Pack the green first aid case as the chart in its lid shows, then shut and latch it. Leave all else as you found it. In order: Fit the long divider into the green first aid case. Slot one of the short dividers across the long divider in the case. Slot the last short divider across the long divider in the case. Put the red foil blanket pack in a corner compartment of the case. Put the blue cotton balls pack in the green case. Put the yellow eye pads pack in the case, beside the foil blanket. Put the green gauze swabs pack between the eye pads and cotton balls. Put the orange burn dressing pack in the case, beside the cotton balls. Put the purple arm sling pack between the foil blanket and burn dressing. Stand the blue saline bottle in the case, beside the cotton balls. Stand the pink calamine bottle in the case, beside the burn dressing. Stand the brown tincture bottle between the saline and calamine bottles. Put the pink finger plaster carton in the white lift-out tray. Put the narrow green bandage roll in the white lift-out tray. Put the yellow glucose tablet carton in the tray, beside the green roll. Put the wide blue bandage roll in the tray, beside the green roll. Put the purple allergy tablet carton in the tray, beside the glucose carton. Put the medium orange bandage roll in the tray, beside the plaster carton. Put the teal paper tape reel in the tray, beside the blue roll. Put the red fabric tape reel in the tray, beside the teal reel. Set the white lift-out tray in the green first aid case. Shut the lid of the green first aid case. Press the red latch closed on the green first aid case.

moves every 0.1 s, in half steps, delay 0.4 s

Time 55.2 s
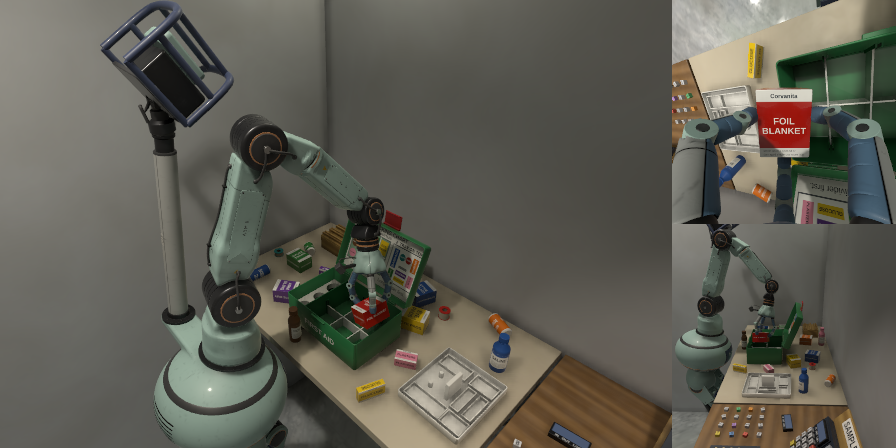C531 R516697477508592463493538592062t500460647i535520646m468519647e455579469

hold
hold
R500500500
Rm504496499
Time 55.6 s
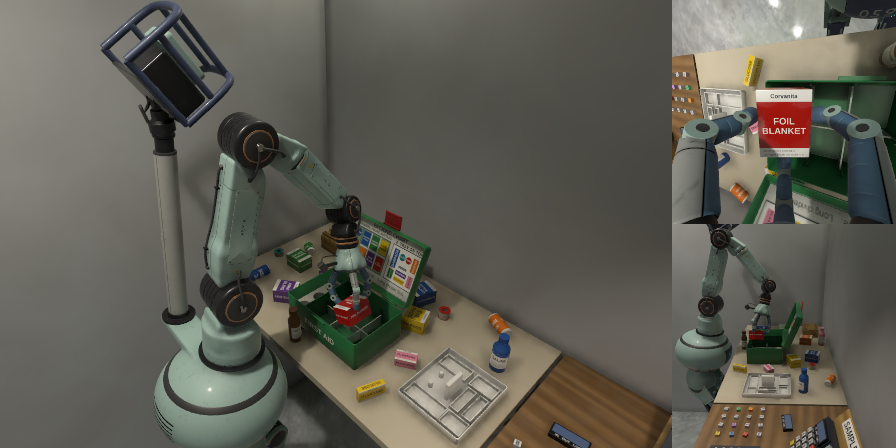C531 R508697479510590458483543589062t500460647i535520646m468519647e452578469

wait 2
R501524498501502498500
R505548496500504497500
R509562492
R510568490
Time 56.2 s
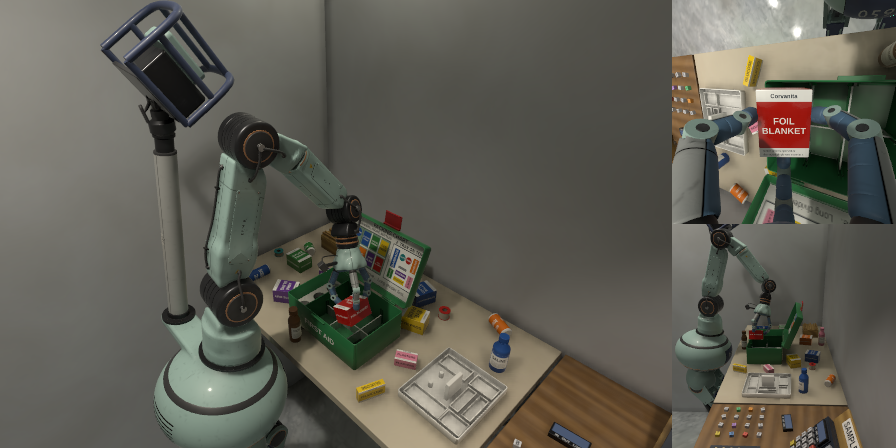C531 R508697479510591459483542589062t500460647i535520646m468518647e452578469

R509570492
R508566493
R506558492
R504548495
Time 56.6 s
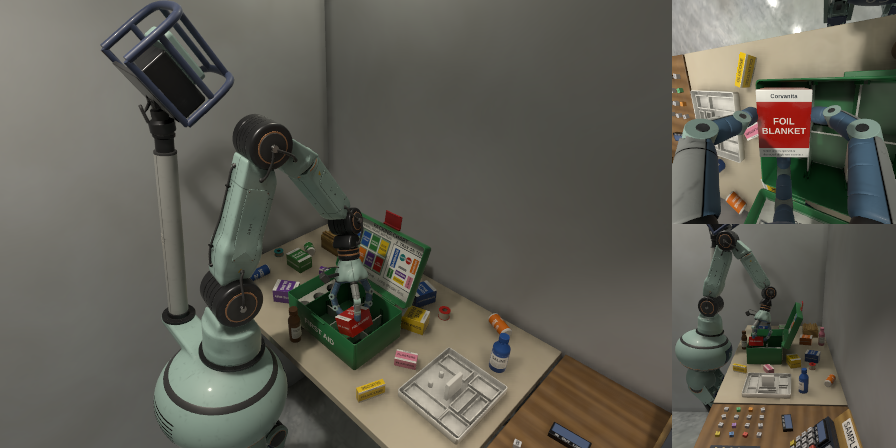C531 R510708478510590458485543589062t500460647i535520646m468518647e459581474

R501526498
hold
R500500500
hold
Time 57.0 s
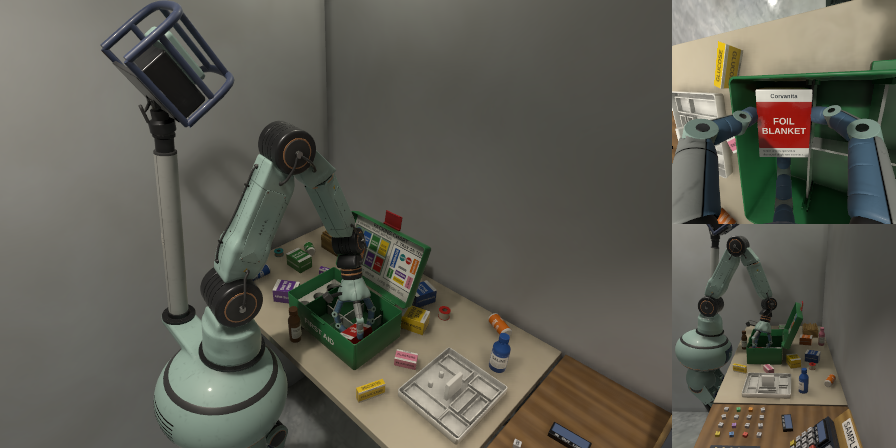C531 R511723476510590458485543589062t500460647i535520646m468518647e472588482

hold
hold
Rt500504499i496496499m502499499
Rt500499500i499500500m501500500
Rt500498500i502501500m498501500
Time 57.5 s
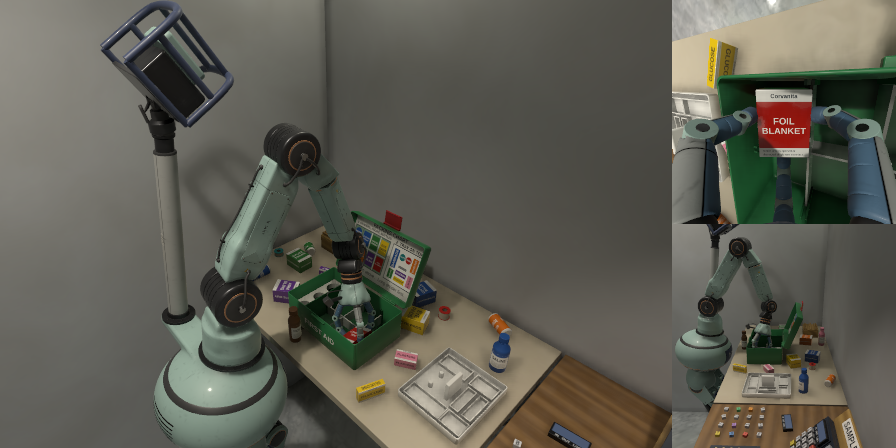C531 R511724476510590459485543589063t500460647i535520646m467519646e473589482

Rt500496500i504502500m496502500
Rt500496500m496502500
Rt500498500m495503500
Rt500499500i501500500m497502500
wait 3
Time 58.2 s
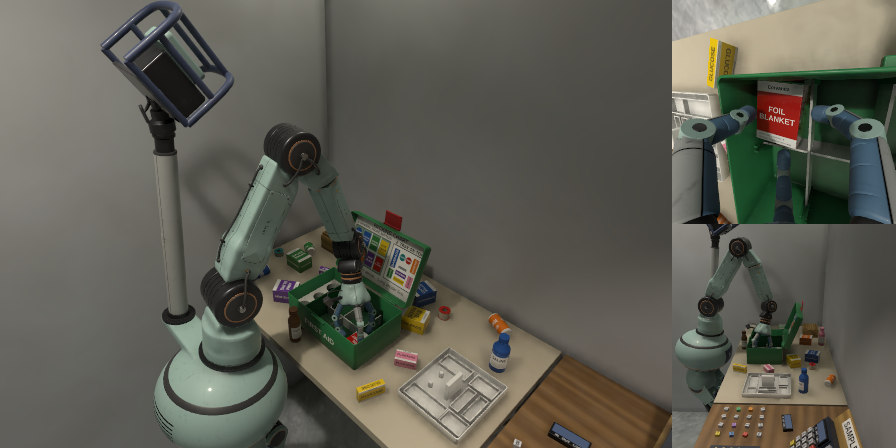C531 R511724476510590458485543589071t500456647i538522647m464520647e473589482

R499476502
R498450506
R498430506
R498420503
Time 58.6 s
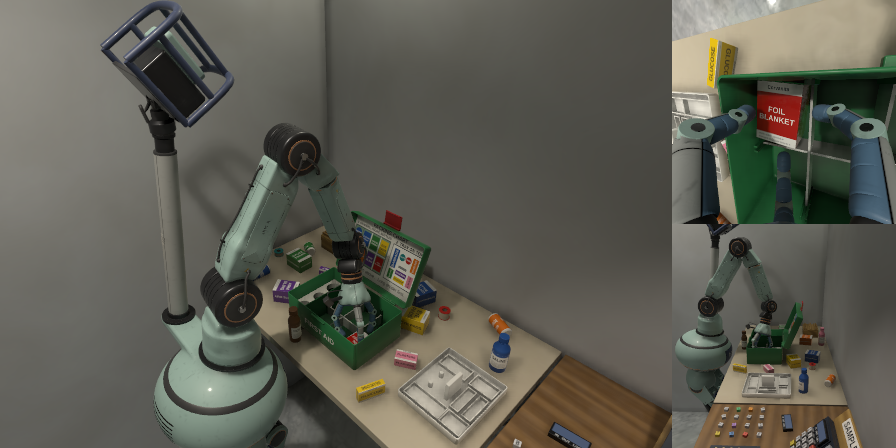C531 R511724476510590458485543589073t500455647i539522646m462522647e473589482

R499430502
R499450502
R500472500
R500492500500500500500
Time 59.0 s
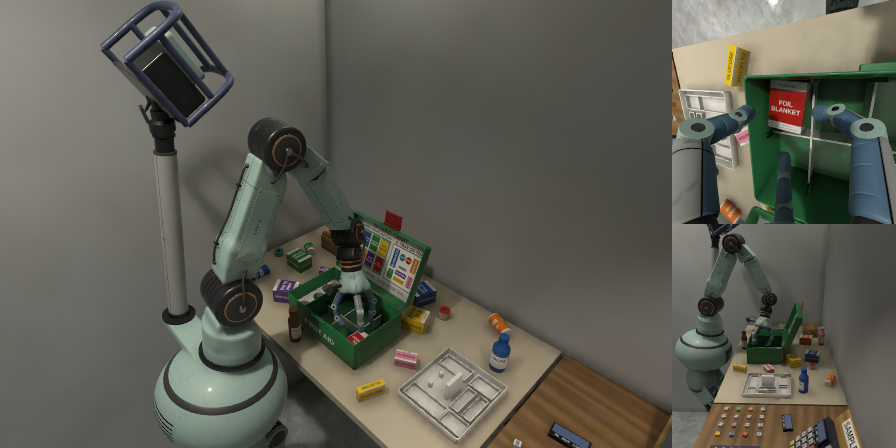C531 R511710477510590459485543589073t500455647i539522646m462522647e462582475

hold
hold
hold
B499497503
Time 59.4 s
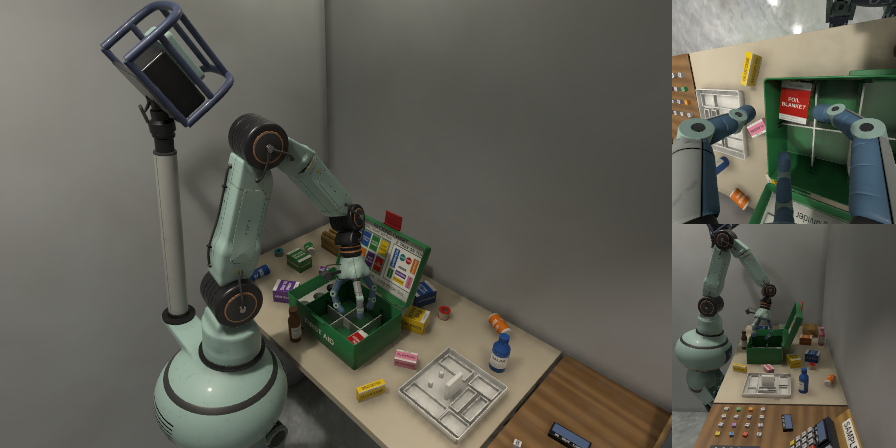C531 R511703477510591459485542589073t500455647i539522646m462522647e457580472

B498492508
R502500497 B497486515
B497481521
B496476525
B495472529
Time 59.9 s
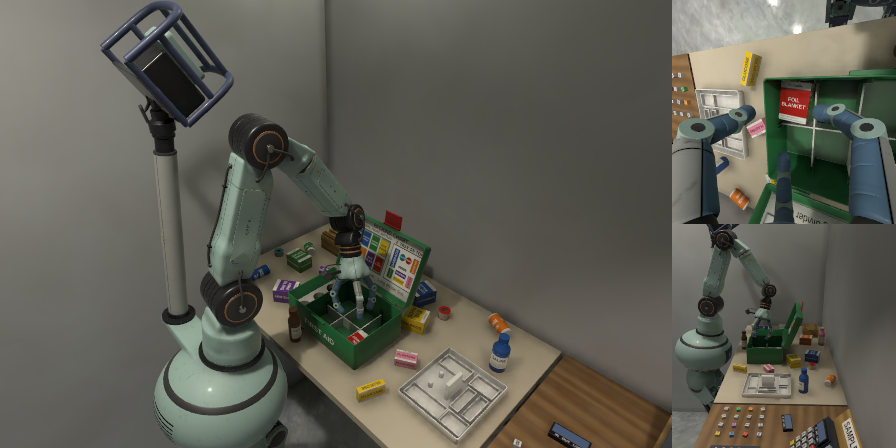C531 R511703477511590459485543589073t500455647i539522646m462522647e457580471

B495469533
B495467536
B494465537
B494465538
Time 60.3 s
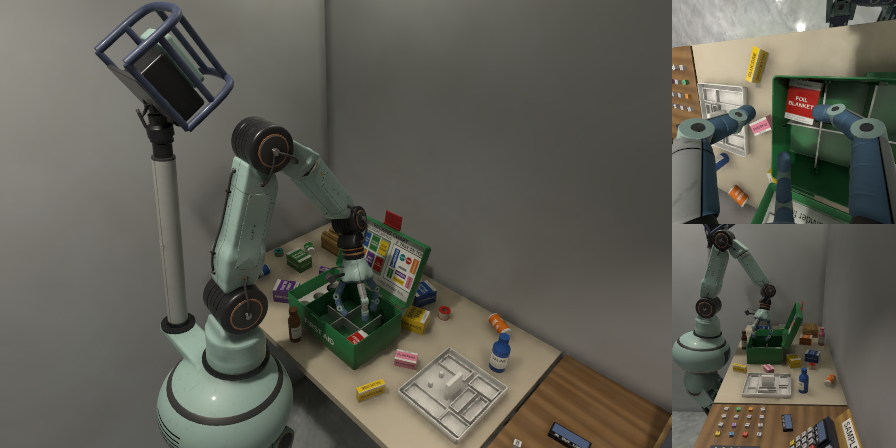C531 R514703475513590459480543588073t500455647i539522646m462522647e461580466

B494465538
B495466536
B495468534
B495471531
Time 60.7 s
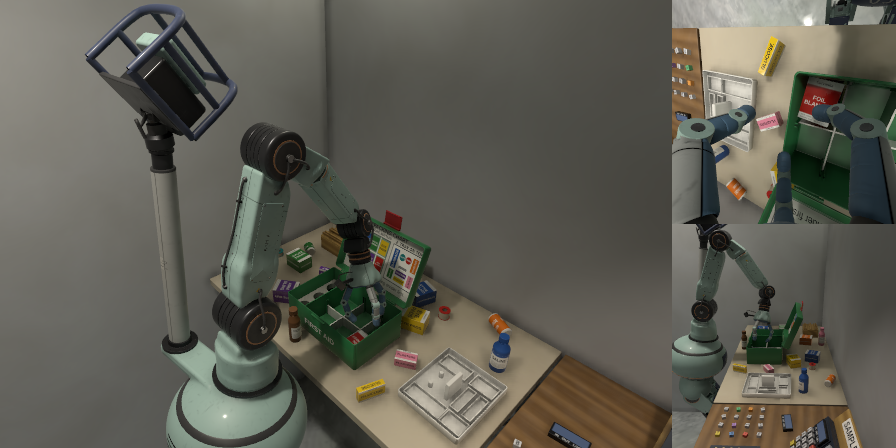C531 R520703470517590461470543585073t500455647i539522646m462522647e468580456

B495474529
B496479523
B497483518
B498489512
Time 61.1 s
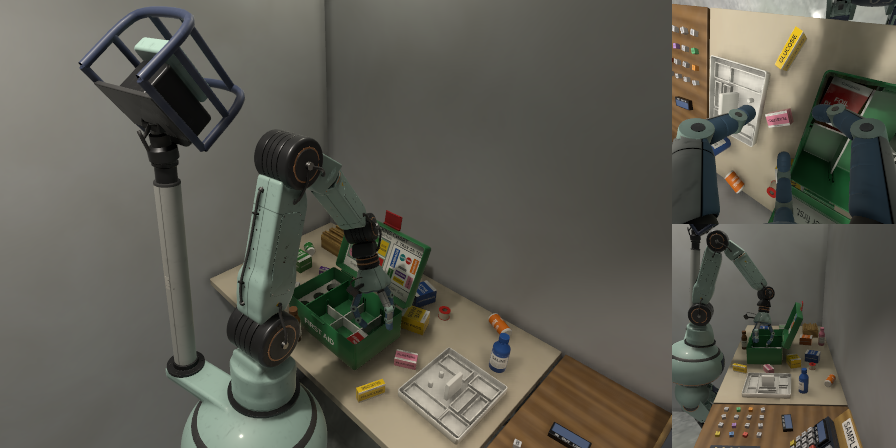C531 R528703466522590463460543581073t500455647i539522646m462522647e479580444

B499494507
hold
hold
hold
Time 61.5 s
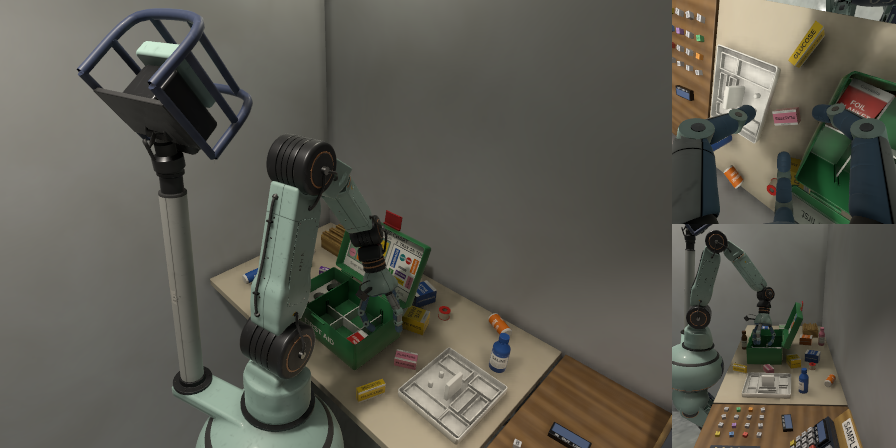C531 R532703464524591465455542578073t500455647i539522646m462522647e483580441

hold
hold
R523498503500492504500t500494500i505504500m494504500
R548496506501484509500
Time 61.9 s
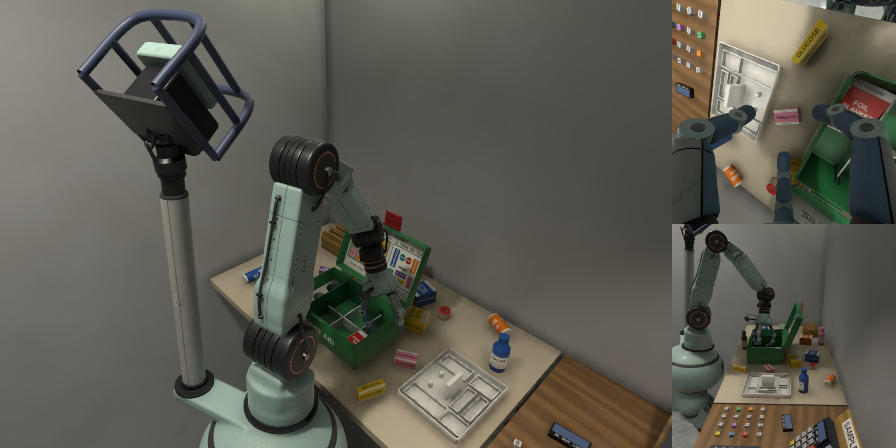C531 R532703464525590465454542578073t500455647i539522646m462522647e484580440

R574494511501476513500m495503500
R595494518500468516500t500498500
R604494529501464518500
R608494540502460520500
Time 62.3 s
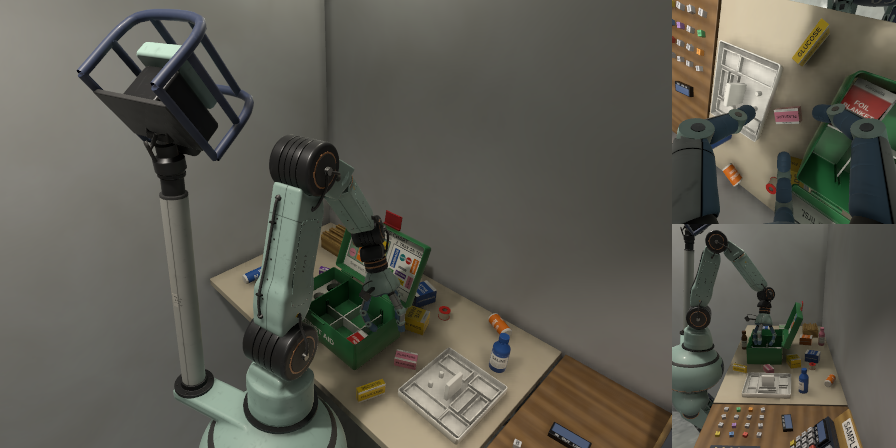C531 R535702465524591466450541576078t500453647i541523647m459523647e485580441

R606494553504458519500
R601496563503456517500
R594498572505456516500
R587502578507458515500
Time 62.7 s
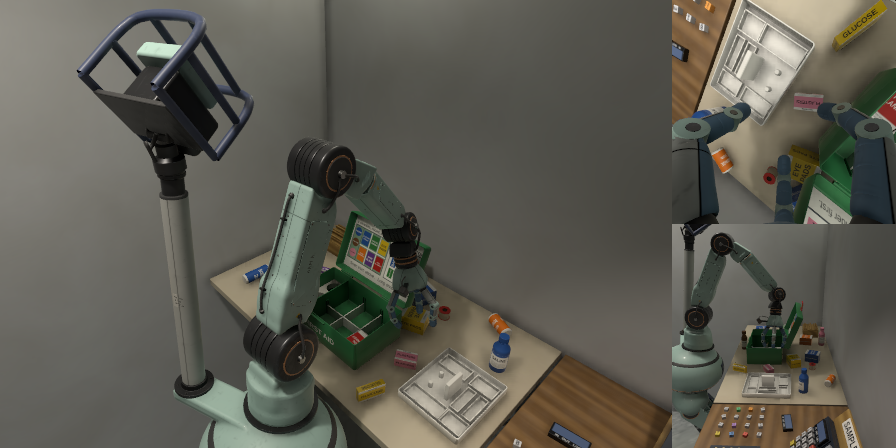C531 R553701469520594471431534564085t500450647i544525646m456525647e493583444

R574506588507454515500
R555510600508450516500
R519520605509446515500
R484528605511446514500
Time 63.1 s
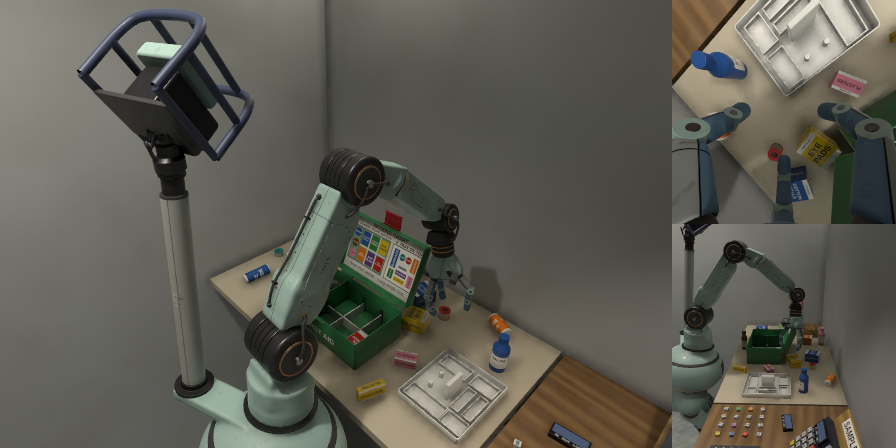C531 R578701484513597480409520535085t500449647i544525646m456525647e511595454

R451532602512450512500
R433532590511454510500
R430532577510460508500
R436532569510466508500
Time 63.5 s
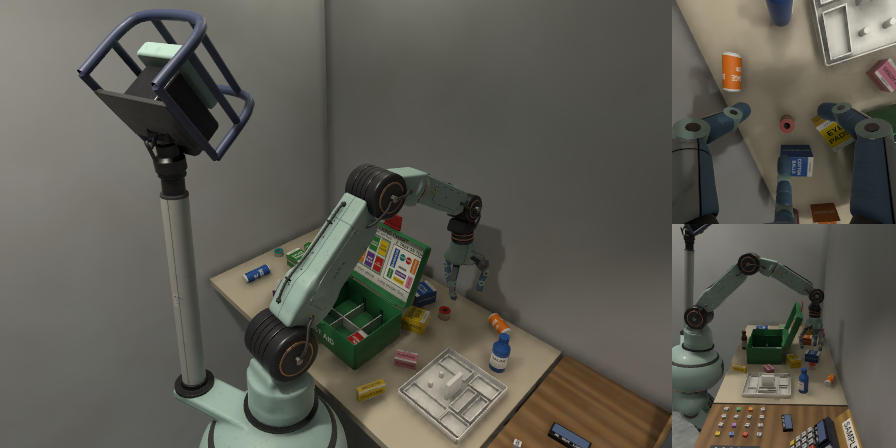C531 R586704506507599489400507499085t500449647i544525646m456525647e520608464

R456532547508476505500
R477530523504488502500
R489518509
R497504502503498501500
